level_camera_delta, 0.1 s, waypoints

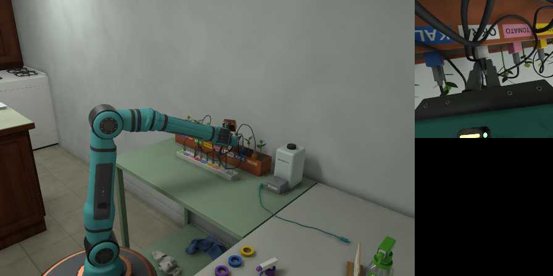R 138 690 1649, 29 49 82, -94 0 33, 12. Base. Camera 816, 0 37 93, 100 -1 0

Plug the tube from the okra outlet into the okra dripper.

R499499499501500500512 B501500500
